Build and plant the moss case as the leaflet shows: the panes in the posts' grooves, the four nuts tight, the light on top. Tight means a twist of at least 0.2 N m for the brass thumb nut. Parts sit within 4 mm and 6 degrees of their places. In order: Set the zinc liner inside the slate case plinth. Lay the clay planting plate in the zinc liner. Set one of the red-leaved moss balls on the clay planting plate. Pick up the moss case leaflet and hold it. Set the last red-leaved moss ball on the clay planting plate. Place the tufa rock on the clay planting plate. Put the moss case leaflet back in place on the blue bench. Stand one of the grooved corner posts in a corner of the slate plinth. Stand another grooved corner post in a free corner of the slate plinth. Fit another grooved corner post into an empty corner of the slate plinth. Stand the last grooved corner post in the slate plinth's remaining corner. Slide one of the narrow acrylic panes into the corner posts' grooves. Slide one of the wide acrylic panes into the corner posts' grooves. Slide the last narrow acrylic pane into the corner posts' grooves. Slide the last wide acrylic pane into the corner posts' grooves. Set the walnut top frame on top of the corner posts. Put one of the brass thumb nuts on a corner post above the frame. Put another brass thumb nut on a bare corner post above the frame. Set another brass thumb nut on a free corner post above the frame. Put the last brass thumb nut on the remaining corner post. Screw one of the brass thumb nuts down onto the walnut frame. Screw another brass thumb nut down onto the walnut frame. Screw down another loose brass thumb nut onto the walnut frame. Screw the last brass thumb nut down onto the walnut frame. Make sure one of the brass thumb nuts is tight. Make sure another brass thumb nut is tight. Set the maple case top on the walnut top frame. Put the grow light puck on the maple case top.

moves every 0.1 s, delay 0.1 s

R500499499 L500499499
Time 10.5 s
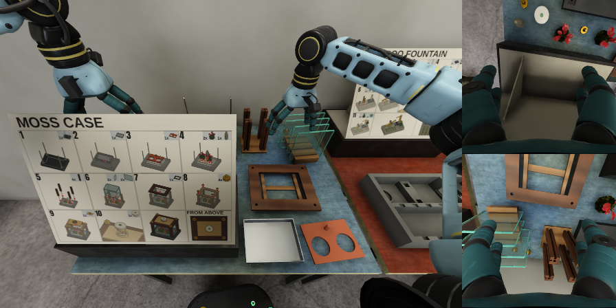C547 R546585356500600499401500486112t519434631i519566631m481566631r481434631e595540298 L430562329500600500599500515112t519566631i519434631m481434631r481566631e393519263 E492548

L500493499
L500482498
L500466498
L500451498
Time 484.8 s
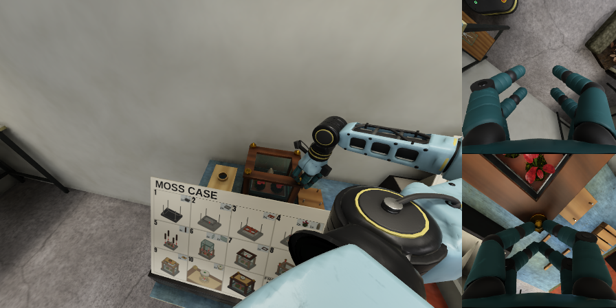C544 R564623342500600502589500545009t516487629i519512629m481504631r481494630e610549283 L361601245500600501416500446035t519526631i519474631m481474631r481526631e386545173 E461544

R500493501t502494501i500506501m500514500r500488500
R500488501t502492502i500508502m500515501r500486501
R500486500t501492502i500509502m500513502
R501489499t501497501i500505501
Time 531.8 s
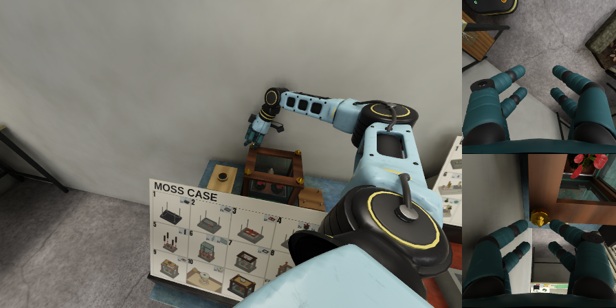C544 R520620392466594506485500401028t518478631i519522631m481522631r481478631e582555325 L361601244500600500416500446035t519526631i519474631m481474631r481526631e387545171 E461544

hold
R500500499
hold
Rt500505500i500495500m500495500r500505500
R501500498500501500500
R501499499500502500500t500505500i500495500r500505500
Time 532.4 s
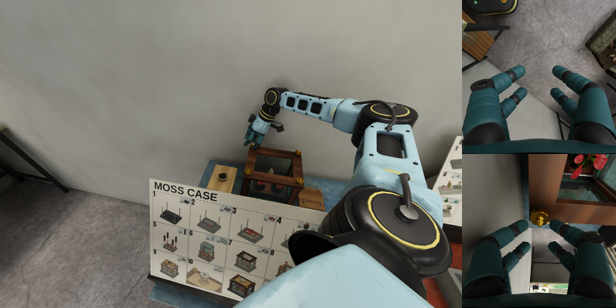C544 R520620392466594506485501401026t518479631i519521631m481521631r481479631e581555326 L361601244500600500416500446035t519526631i519474631m481474631r481526631e387545171 E461544

R501500499500503500500t500505500i500495500m500495500r500505500
R500500500500503500500t500505500i500495500r500505500
R500501499500503500500t500505500i500495500m500496500r500505500
R500502499500503500500t500505500i500495500m500495500r500505500
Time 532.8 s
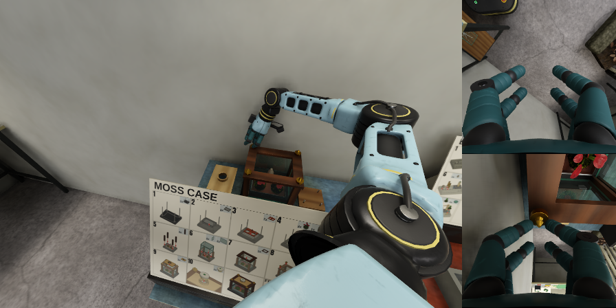C544 R520620392466594506483500402013t518486631i519515631m481515631r481486631e582555326 L361601244500600500416500446035t519526631i519474631m481474631r481526631e386545171 E461544

R501504499500503500500t500505500i500495500r500505500
R501506499500504500500t500500499i500501500m500495500r500505500
R501509499500504500500t500500499i500500499m500495500r500505500
R501511500500505500500m500495500r500505500
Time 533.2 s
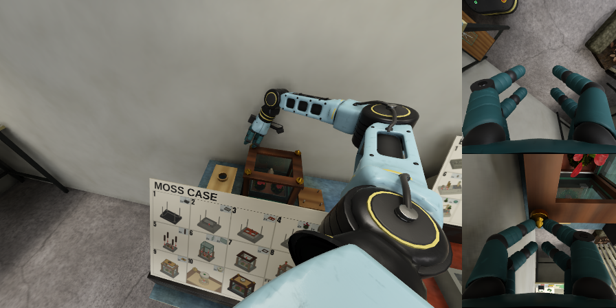C544 R520620392466594508479500402009t518488632i519513632m481511631r481491631e582555326 L361601244500600500416500446035t519526631i519474631m481474631r481526631e386545171 E461544

R501511500500509500500m500495500
R501511501499513500500t501505498i500494498m500493497r500507496
R502511502499522500500t501514494i500479491m500480488r500521487
R503511503499530501500t501523488i500468481m500469477r500532476
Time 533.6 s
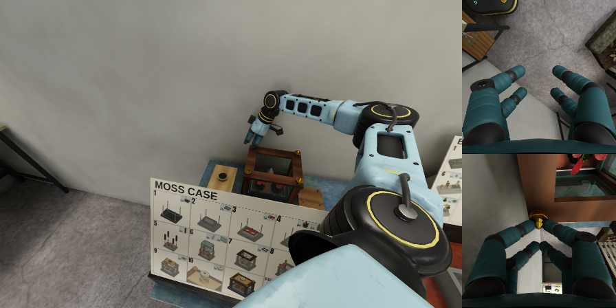C544 R520621393467594511471501404009t518487631i519513630m481507631r481494632e582556327 L361601245500600501416500446035t519526631i519474631m481474631r481526631e386545173 E461544

R503510503499536501500t501525486i500465477m500467474r500534473
R504510503499539501500m500468475r500533474
R504510503499540501500
R505510503500540501500
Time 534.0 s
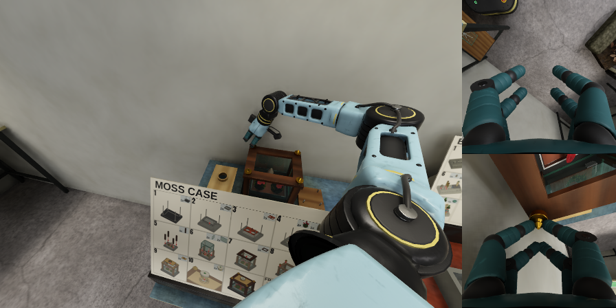C544 R521621395473594521439501421009t518487630i519512630m481505630r481496630e584556325 L361601245500600500416500446035t519526631i519474631m481474631r481526631e387545173 E461544

R505510502500540501500
R505510502500540501500
R505510502500540501500
R506510501500541501500
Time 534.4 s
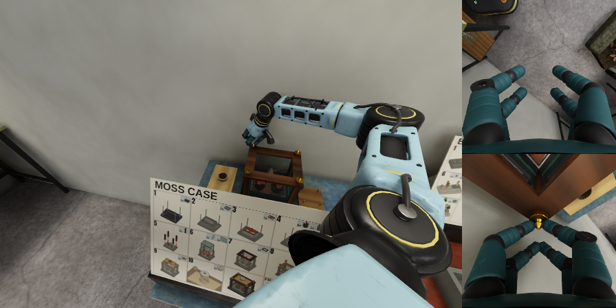C544 R522621396485594531411501454009t517487630i519512629m481505630r481496630e583556325 L361601245500600500416500446035t519526631i519474631m481474631r481526631e386545173 E461544

R506510501500541501500
R506510500500540501500e489499508
R505509500500533501500e490499507
R505509500500525500500e491498506
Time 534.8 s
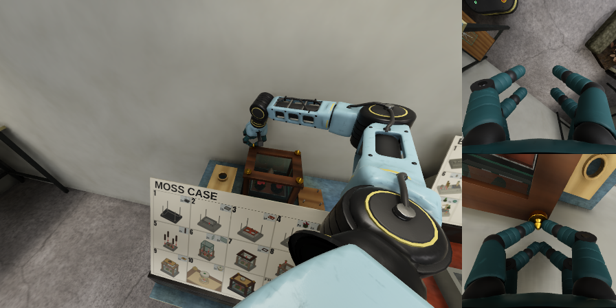C544 R524621396499594534400500497008t516487630i519511629m481505630r481496630e581556327 L361601245500600500416500446035t519526631i519474631m481474631r481526631e386545173 E461544

R504509499500518500500
R501501501500498500500
hold
hold
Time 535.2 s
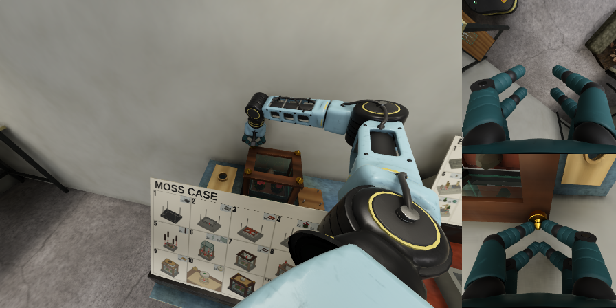C544 R525621396506594534401500517008t516487630i519511629m481505630r481496630e579555328 L361601244500600500416500446035t519526631i519474631m481474631r481526631e387545172 E461544

hold
hold
R501503500
R501505499501502500500
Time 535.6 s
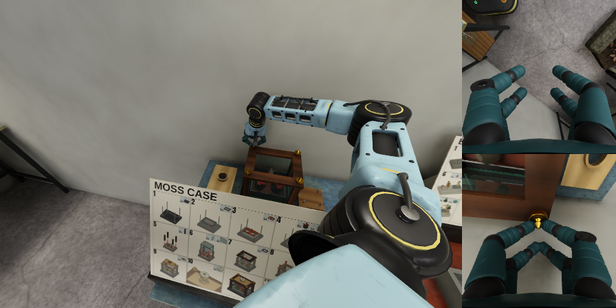C544 R524621396503594534400500510008t517487630i519511629m481505630r481496630e579555327 L361601244500600500416500446035t519526631i519474631m481474631r481526631e386545172 E461544

R502508499501504500500
R502510499500506500500
R502511500500507501500
R502512500499508500500
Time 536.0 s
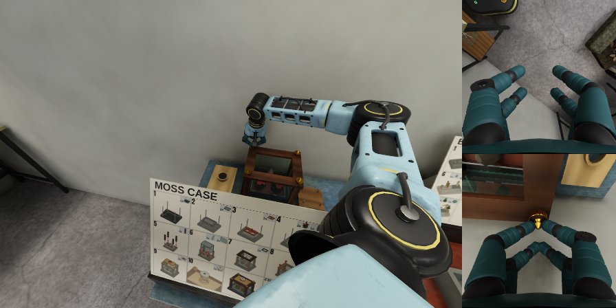C544 R524622396505594535401500514008t517487630i519511629m481505630r481496630e579555328 L361601244500600500416500446035t519526631i519474631m481474631r481526631e386545172 E461544

R502512500500507500500
R502512500500506500500
hold
hold
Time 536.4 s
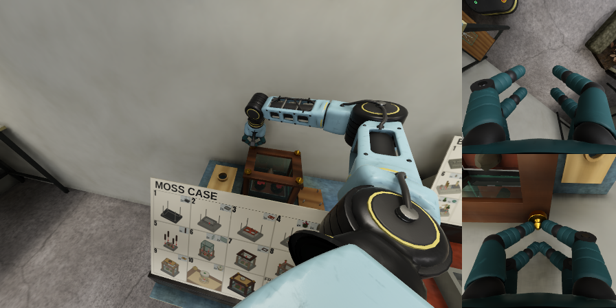C544 R525622396506594534402499520008t516487630i519511629m481505630r481496630e578555329 L361601245500600501416500446035t519526631i519474631m481474631r481526631e386545173 E461544

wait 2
R502506500t502523488i500470482m500471479r500529478
R502501500t501511495i500484493m500487491r500513491
R502497500t501498499i500502500m500507499r500492499
R502492500t501493501i500509502m500514501r500485501
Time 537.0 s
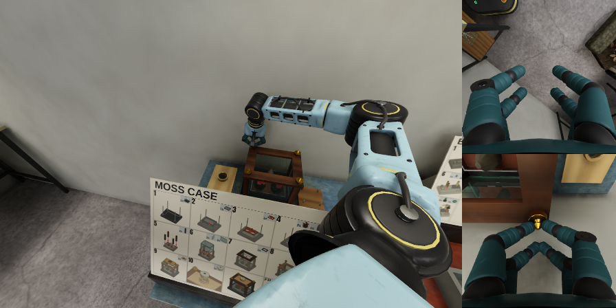C544 R525621396507594534402499520008t516487630i519511629m481506630r481495630e578555329 L361601244500600500416500446035t519526631i519474631m481474631r481526631e386545172 E461544

R502488500t501492502i500511503r500486502
R502485499t502494502i500509502
R501489498500501500500i500503501
Rt501500500
